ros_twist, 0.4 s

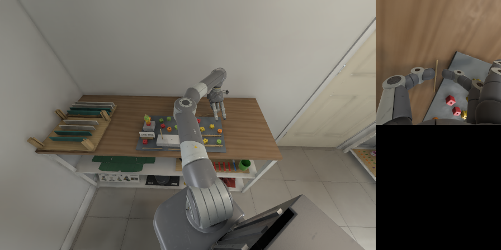R 565 -491 46, -9 2 -100, -95 30 9, 14, tips 0 -20 158, 30 123 158, 0 17 160, -30 123 158. Base. Head -33 49. Camera 5 114 788, 55 -36 -75, -55 -84 0

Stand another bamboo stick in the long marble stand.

twist: {linear: {x: 0.000, y: 0.000, z: -0.007}, angular: {x: 0.01, y: -0.01, z: -0.07}}
gripper: {position: 0.014}
thumb: {thumb_x: 0.000, thumb_y: 0.000, thumb_z: 0.000}
index: {index_x: 0.000, index_y: 0.000, index_z: 0.000}
middle: {middle_x: 0.000, middle_y: 0.000, middle_z: 0.000}
ring: {ring_x: 0.000, ring_y: 0.000, ring_z: 0.000}
cmd_vel: {linear: {x: 0.000, y: 0.000}, angular: {z: 0.000}}
head: {pan: 0.00, tilt: 0.00}
